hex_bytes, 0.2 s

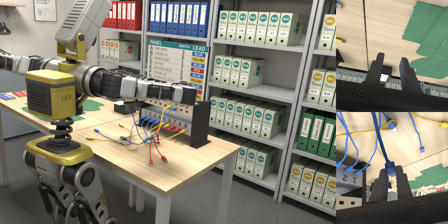R -174 458 1474, -27 82 51, -89 0 -46, 15. L -545 462 1686, 32 87 38, -76 0 65, 29. Base. Camera 647, 2 30 95, 100 -7 0

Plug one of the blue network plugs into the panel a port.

66771886AA5F7FFB70FFF800800800800800800BCF800800800
